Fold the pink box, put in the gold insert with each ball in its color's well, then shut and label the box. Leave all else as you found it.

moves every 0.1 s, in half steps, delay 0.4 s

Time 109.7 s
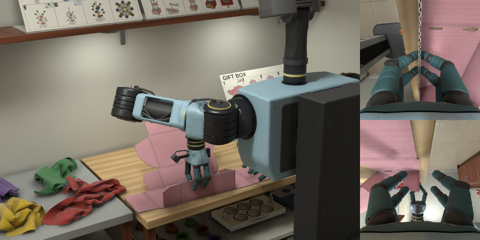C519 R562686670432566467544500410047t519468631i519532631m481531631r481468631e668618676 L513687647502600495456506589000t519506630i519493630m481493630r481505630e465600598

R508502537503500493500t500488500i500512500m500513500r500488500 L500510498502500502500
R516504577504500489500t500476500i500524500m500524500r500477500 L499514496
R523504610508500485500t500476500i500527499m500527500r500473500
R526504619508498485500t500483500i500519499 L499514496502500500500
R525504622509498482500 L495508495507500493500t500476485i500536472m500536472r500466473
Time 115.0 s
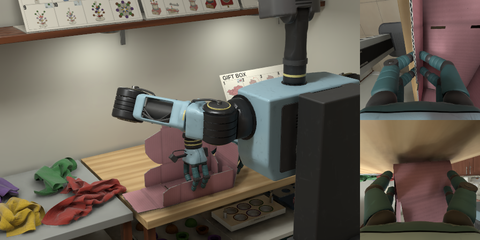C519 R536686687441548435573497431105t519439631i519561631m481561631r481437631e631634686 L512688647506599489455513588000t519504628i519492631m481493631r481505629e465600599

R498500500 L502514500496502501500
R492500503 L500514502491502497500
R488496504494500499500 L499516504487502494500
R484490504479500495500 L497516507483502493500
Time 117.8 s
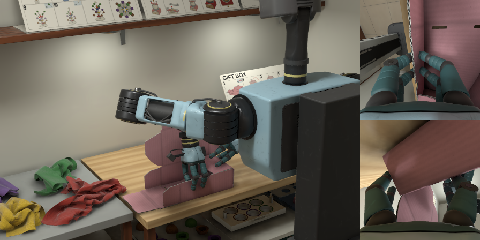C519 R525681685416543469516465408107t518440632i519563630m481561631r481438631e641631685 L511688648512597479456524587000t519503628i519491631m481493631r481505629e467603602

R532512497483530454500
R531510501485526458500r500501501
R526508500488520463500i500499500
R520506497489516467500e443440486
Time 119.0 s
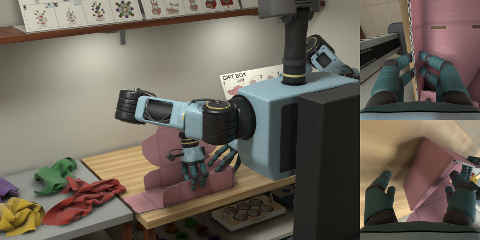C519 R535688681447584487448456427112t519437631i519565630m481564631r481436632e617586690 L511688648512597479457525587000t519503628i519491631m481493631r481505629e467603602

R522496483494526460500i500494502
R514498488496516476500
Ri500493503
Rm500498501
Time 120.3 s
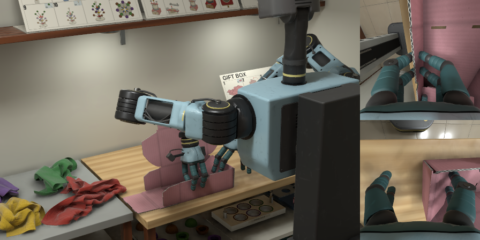C519 R543687675485598491414482452110t519437631i519563631m481564631r481436632e611585689 L511688648512597479457525587000t519503628i519491631m481493631r481505629e467603602

R497508496t500501500m500495501r500502500
R497508496t500501500i500496501m500496501r500502500
R497506496t500502500
R495506497i500497500m500497500
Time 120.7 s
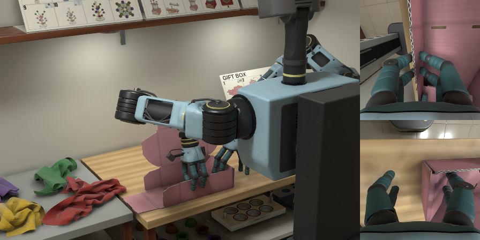C519 R542687675485598491415482451098t519443633i519558633m481558633r481444634e610586689 L511688648512597479457525587000t519503628i519491631m481493631r481505629e467603602

R495506497i500497500m500497500r500501499
R495506497i500497500
R495506497t500501499i500497500m500497500r500502499
R495506497i500497500
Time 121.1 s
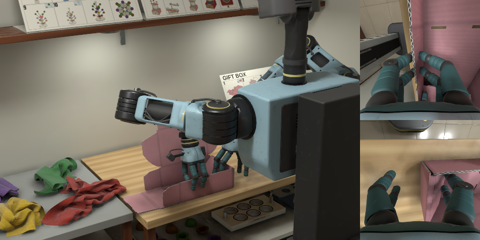C519 R542688674484598491415482451093t519445633i519554633m481554634r481447634e609586689 L511688648512597479457525587000t519503628i519491631m481493631r481505629e467603602

R496506499t500502500i500497500m500497500r500502500
R496506499t500503500i500496500m500496500r500503500
R496506499i500496500
Rt500502500i500496500m500497500
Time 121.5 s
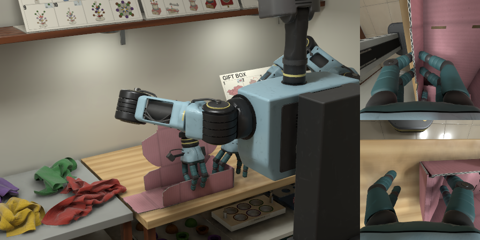C519 R541689674484598491415482451090t519446633i519553633m481553633r481448633e608587689 L511688648512597479457525587000t519503628i519491631m481493631r481505629e467603602

R496504499t500502500i500496500m500496500r500503500
R495504497t500502500i500496500
R495506497t500502500m500496500
Rt500503499i500496499m500496499r500503499
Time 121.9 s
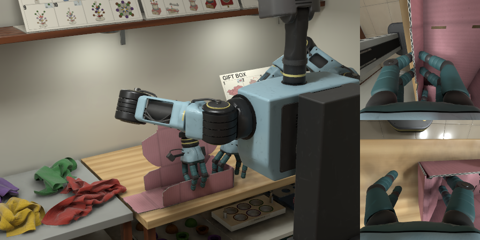C519 R540690673484598491415482451084t519449633i519549633m481549633r481451633e607587688 L511688648512597479457525587000t519503628i519491631m481493631r481505629e467603602

hold
Rt500503499i500495499m500496499r500504499
Rt500505499i500493499m500494499r500505499
Rt500506500i500492500m500493500r500506500
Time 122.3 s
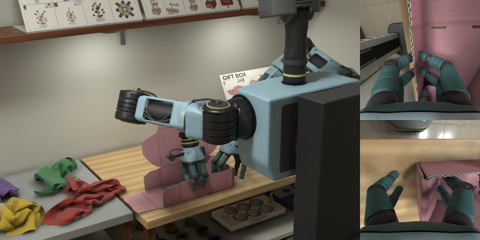C519 R539690673484598491415482451079t519451632i519547633m481547633r481453633e606588688 L511688648512597479457525587000t519503628i519491631m481493631r481505629e467603602

Rt500506499i500491499m500492499r500506499
Rt500506499i500490499m500491499r500507499
Rt500506500i500490499m500490499r500507499
R504500501499500504500m500493499r500504499
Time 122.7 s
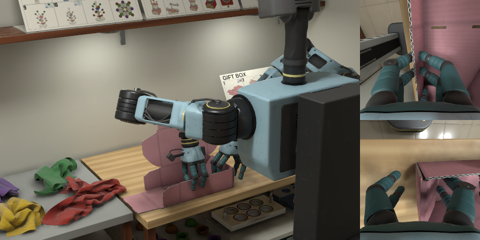C519 R539691673484598491415482451071t519456631i519544631m481544632r481458632e606588688 L511688648512597479457525587000t519503628i519491631m481493631r481505629e467603602

R507500503494500511500t500497500i500500501m500500501r500497500
R511500504489500520500t500490500i500508500m500508500r500489500
R513502504484500527500t500488500i500510500m500511500r500486500
R513502504482500529500i500509499m500509499r500490500
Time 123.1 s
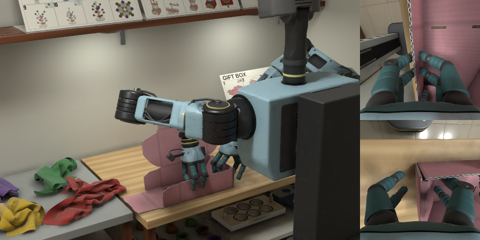C519 R539691673485598491415482451058t519464630i519538631m481537631r481465631e606588688 L511688648512597479457525587000t519503628i519491631m481493631r481505629e467603602

R512502502482500529500i500506500m500506500
R509502503486500526500t500505500i500500501m500501500r500505500
R506504501i500499500r500505500
R502504500t500505500i500499500m500499500r500505500
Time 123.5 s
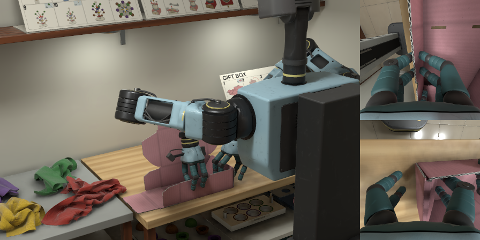C519 R540691673476596486417473452071t519456631i519544631m481544631r481458631e611589690 L511688648512597479457525587000t519503628i519491631m481493631r481505629e467603602

R500504498t500505500r500505500
R498504498t500505500r500505500
Rt500505500r500505500
Rt500505500r500505500
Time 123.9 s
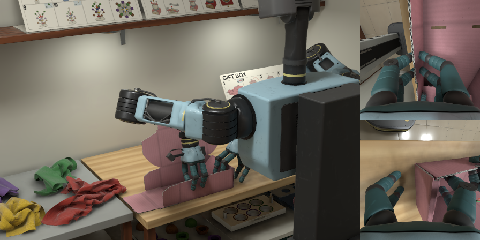C519 R541691673464591479421458455078t519456631i519550631m481550631r481456631e621595692 L511688648512597479457525587000t519503628i519491631m481493631r481505629e467603602

R500502500t500505500r500505500
Rt500505500r500505500
R500502500t500505500r500505500
Rt500505500r500505500
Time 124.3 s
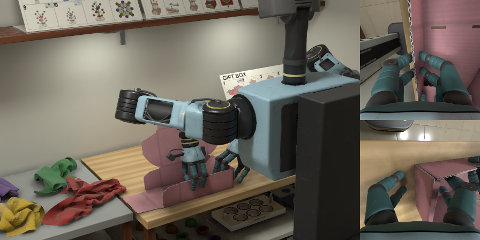C519 R540691673462590478422456455071t519463631i519550631m481550631r481462631e621595692 L511688648512597479457525587000t519503628i519491631m481493631r481505629e467603602

Rt500505500r500505500
Rt500505500r500505500
Rt500505500r500505500
Rt500505500r500505500
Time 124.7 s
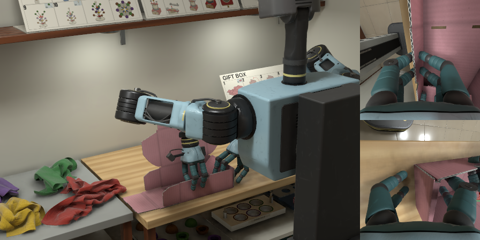C519 R540692673462590478422456455065t519469631i519550631m481550631r481468631e621595692 L511688648512597479457525587000t519503628i519491631m481493631r481505629e467603602

Rt500505500r500505500
Rt500499500i500487500m500486500r500498500
Rt500485500i500484500m500484500r500487500
R502500502i500483500m500484500
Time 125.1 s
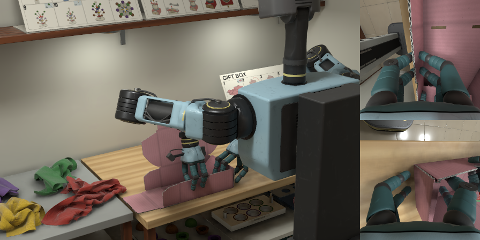C519 R540692673462590478422456455059t519474631i519550631m481550631r481473631e621595692 L511688648512597479457525587000t519503628i519491631m481493631r481505629e467603602

R504498501i500487499m500487499
R507496503i500490499
Ri500491499m500492499r500498500
R507496503t500502500i500494500m500494500r500502500
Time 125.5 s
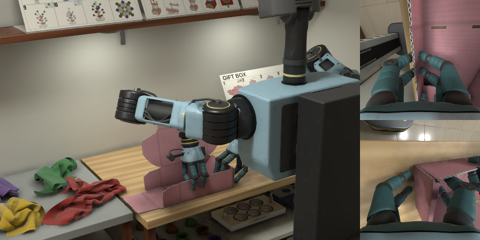C519 R540692673462590478422456455053t519474631i519543631m481543631r481473631e621595692 L511688648512597479457525587000t519503628i519491631m481493631r481505629e467603602

Rt500505500i500499500m500499500r500505500
R505500503i500501500m500501500
R502502502t500505500r500505500
Rt500505500r500505500
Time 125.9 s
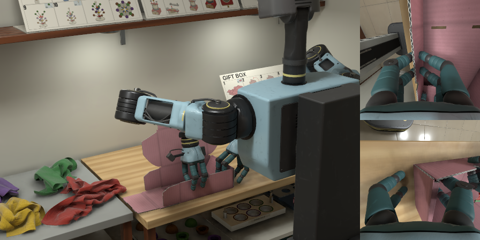C519 R540691673462590478422456455056t519464631i519536631m481536631r481464631e621595692 L511688648512597479457525587000t519503628i519491631m481493631r481505629e467603602

R500504500t500505500i500499500m500499500r500505500
R500504500t500505500i500499500m500499500r500505500
Rt500505500i500499500r500505500
R500502500t500505500i500499500r500506500
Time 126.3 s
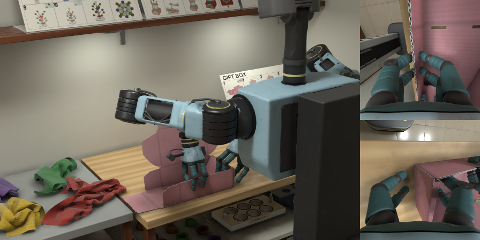C519 R540691673462590478422456455053t519469631i519538631m481538631r481468631e622595692 L511688648512597479457525587000t519503628i519491631m481493631r481505629e467603602

Rt500505500i500499500m500499500r500506500
R500502500t500505500i500499500r500506500
Rt500505500r500506500
Rt500505500i500499500r500506500
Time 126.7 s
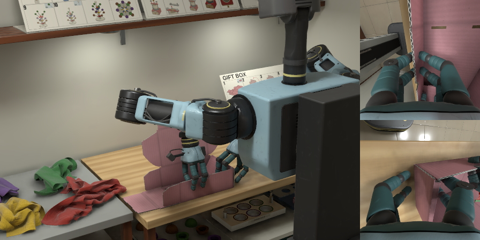C519 R540691673462590478422456455047t519475631i519539631m481538631r481474631e621595692 L511688648512597479457524587000t519503628i519491631m481493631r481505629e467603602

Rt500505500r500506500
Rt500505500r500506500
Rt500505500i500499500r500506500
Rt500505500r500506500
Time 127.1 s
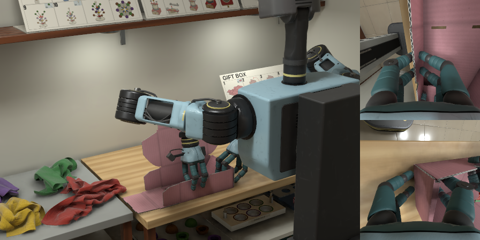C519 R540692673462590478422456455041t519481631i519539631m481538631r481481631e621595692 L511688648512597479457524587000t519503628i519491631m481493631r481505629e467603602

Rt500490500i500486500m500486500r500487500
R500500500t500483500i500483500m500484500r500481499
R502500500500500498500i500482499m500483499
R504498501t500493499i500485498m500486498r500493499
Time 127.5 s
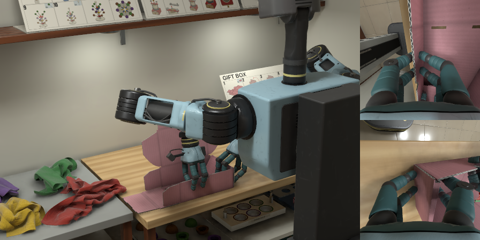C519 R540692673462590478422456455035t519487631i519539631m481538631r481488631e621595692 L511688648512597479457524587000t519503628i519491631m481493631r481505629e467603602

R507498503502500498500t500499500m500488498r500500499
R507498505502500498500i500488498m500489498r500502500
R509498505502500498500t500505500i500494499m500495499r500504500
R507500503t500505500i500498499m500499499r500504500
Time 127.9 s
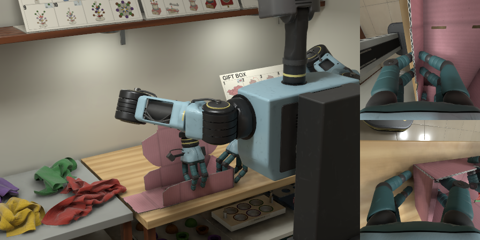C519 R540691672462590478422456455040t519474631i519530632m481530632r481473631e621595692 L511688648512597479457524587000t519503628i519491631m481493631r481505629e467603602

Rt500505500i500499499r500504500
R502502502t500505500m500498499r500504500
R502504500t500505500i500498499m500499499r500504500
R500504500t500505500i500498499r500504500
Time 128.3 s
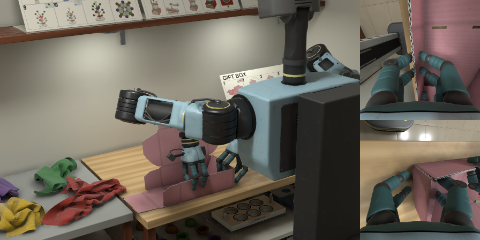C519 R540691673463590478422457455037t519474631i519528632m481527632r481474631e621595692 L512688649512597479457524587000t519503628i519491631m481493631r481505628e467603602

R500504500t500505500m500499500r500504501
Rt500505500i500499500m500499500r500504501
Rt500505500i500499500r500505500
Rt500505500m500499500r500506500
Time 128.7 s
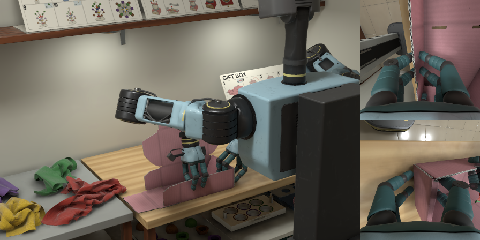C519 R540691673463590479421457455035t519480631i519531632m481530632r481478631e620594692 L512688649512597479457524587000t519503628i519491631m481493631r481505629e467603602

Rt500503500r500506500
Rt500500499i500499500m500499500r500506500
Rr500506500
Rt500508497i500488498m500489498r500510496
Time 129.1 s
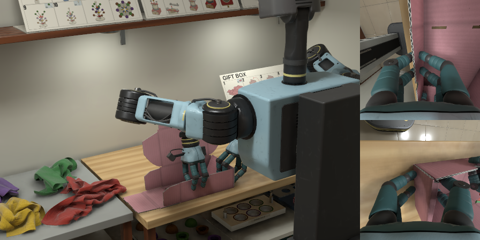C519 R540692673463590479422457455029t519487631i519532632m481531631r481483631e620595692 L512688649512597479457524587000t519503628i519491631m481493631r481505629e467603602

Rt500517493i500473492m500473492r500524487
Rt500513494i500476493m500476493r500520489
R500498498502500498500t500501498i500485497m500486497r500506496
R500496500t500490501i500493500m500493500r500492500
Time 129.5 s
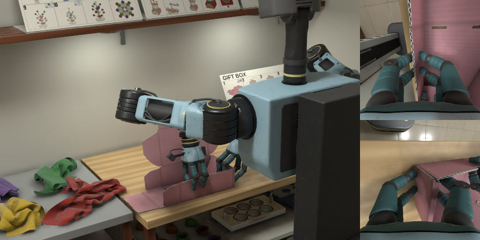C519 R540692673463590479422457455029t519488631i519533632m481532631r481488632e620595692 L512688649512597479457524587000t519503628i519491631m481493631r481505628e467603602

R502496500502500498500t500488502i500495501m500495501r500489501
R504496501501500496500t500489501i500494500m500495500r500490500
R507498503t500497501i500497500m500498500r500497501
Rt500505500i500498499m500499499r500505500
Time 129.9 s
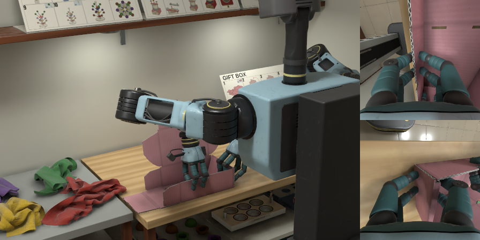C519 R540692673464591479421458455020t519490630i519526631m481526631r481489631e620595692 L512688649512597479457524587000t519503628i519491631m481493631r481505628e467603602

R502500502t500505500i500498499r500505500
R502502500t500505500r500506500
R500502500t500505500i500497499m500498499r500506500
R500502500t500505500r500506500
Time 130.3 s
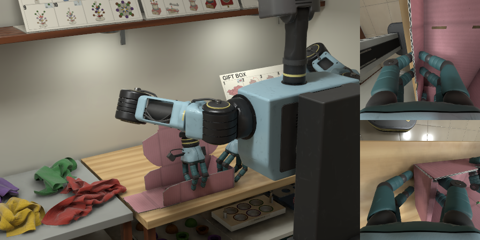C519 R540691673465592480421460454031t519479631i519526632m481526632r481479631e619594692 L512688649512597479457524587000t519503628i519491631m481493631r481505628e467603602

R500504500t500505500i500498499m500499500r500506500
Rt500505500r500501500
Rt500506497i500488497m500489497r500511495
R498502498t500515492i500471490m500472490r500525486
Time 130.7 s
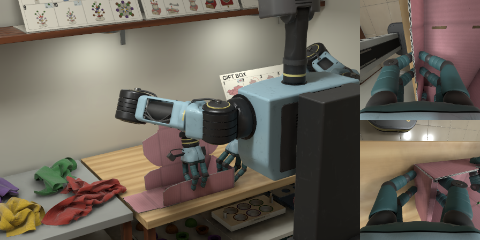C519 R540691673466592480420460454025t519487631i519528632m481527631r481487631e619594692 L512688649512597479457524587000t519503628i519491631m481493631r481505628e467603602

Rt500523485i500458479m500459479r500536474
Rt500523485i500460478m500461479r500537472
Ri500463479m500464480r500536473
R498498498i500464480
Rt500521487
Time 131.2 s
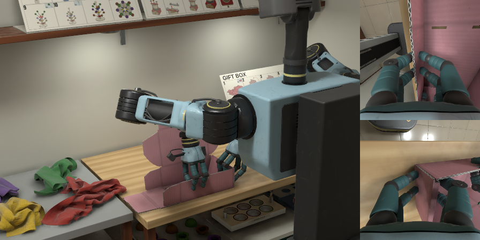C519 R540692673466592480420460454016t519492630i519524631m481524630r481491631e619594692 L512688649512597479457524587000t519503628i519491631m481493631r481505628e467603602

Rt500515492i500473488m500474488r500527484
R498496498500500500500t500505498i500492498m500492498r500508497
R500496498502500498500t500499500i500501500m500501500r500499500
R500496500t500498500i500502500m500502500r500498500
R500496500502500498500
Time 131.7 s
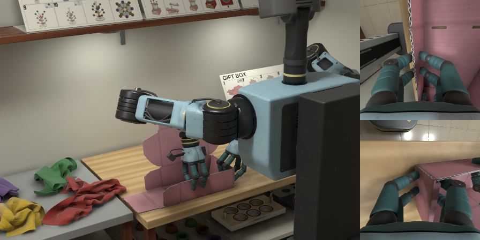C519 R541692673466592480420461454012t519493629i519521630m481521630r481492630e618594692 L512688649512597479457524587000t519503628i519491631m481493631r481505628e467603602

R502496502501500496500r500501499
Rt500502499i500491498m500492498r500508497
Rt500512494i500475491m500475491r500523488
R500500500t500521488i500462481m500462481r500533477
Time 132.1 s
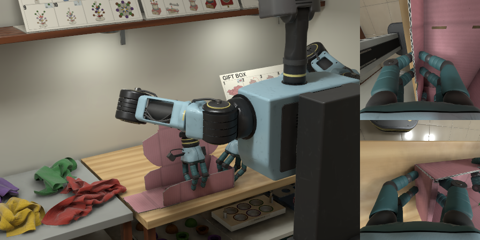C519 R540692673467593481420462454019t519490630i519525631m481525631r481489631e618593692 L512688649512597479457524587000t519503628i519491631m481493631r481505628e467603602

R498500498t500521488i500463480m500464480r500534475
Rt500518489m500467481
R495498497i500471483m500471483
R495500497
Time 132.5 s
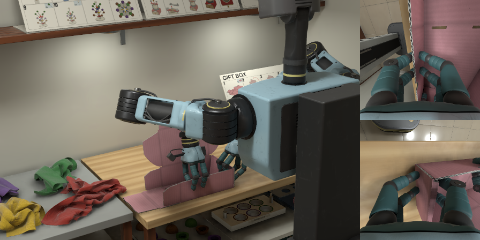C519 R541691673469593481419464454010t519493628i519520630m481519630r481493629e617592692 L512688649512597479457524587000t519503628i519491631m481493631r481505628e467603602

hold
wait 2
Rt500512494i500479490m500479490r500524485
R498498498t500504499i500493498m500494498r500507497
R498496498t500499500i500501500m500501500r500499500
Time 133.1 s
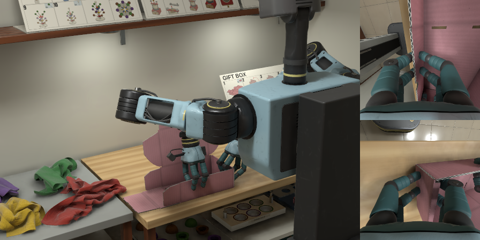C519 R541692673469593482419464454004t519496627i519515629m481515628r481494628e616592692 L512688649512597479457524587000t519503628i519491631m481493631r481505628e467603602

R500496498t500498500i500501500m500501500r500498500
Ri500500499m500500499
R502498500t500498502i500496500m500497500r500503500
Rt500508497i500479492m500480493r500519491
R500500500t500518490i500466482m500467483r500531480
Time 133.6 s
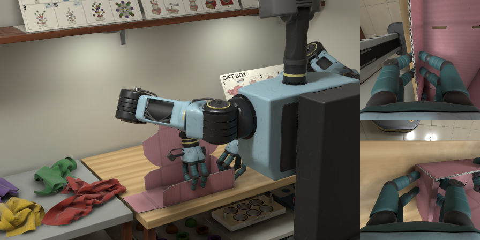C519 R541691673469593482419464454009t519493628i519519630m481518630r481492629e617592692 L512688649512597479457524587000t519503628i519491631m481493631r481505628e467603602

R498500498t500520487i500466479m500466479r500533475
R498500498t500518489m500468481r500532476
R498500498i500468480
R495502497m500469480
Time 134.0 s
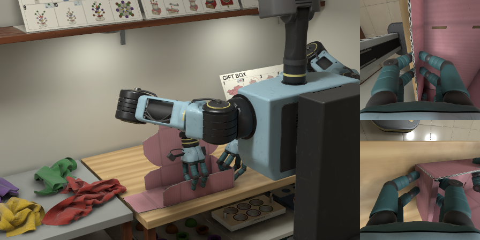C519 R541691673469593482419464454005t519494628i519515629m481515629r481493629e617592692 L512688649512597479457524587000t519503628i519491631m481493631r481505628e467603602

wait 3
R495506497t500513493i500473485m500474485r500527482
R497510496t500511495i500477488m500478488r500523486
R497516496t500509496i500480490m500481490r500520488
R497520496t500507497i500482492m500483492r500518490
R495524497t500506497i500484493m500484493r500517491
R495526497t500506498m500484493r500516492
R495526497t500505498i500484493m500485493r500514493
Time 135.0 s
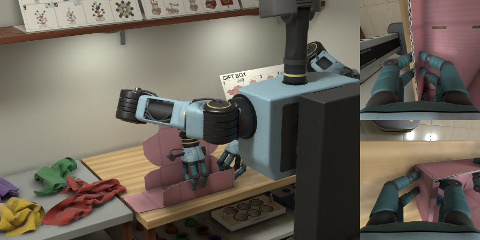C519 R541692673469593482419464454003t519495627i519514629m481514629r481494628e616592692 L512688649512597479457524587000t519503628i519491631m481493631r481505629e467603602

Rt500504499i500485493m500485494r500513494
Ri500485494m500485494
Rt500502500m500485494r500511495
Rm500486494
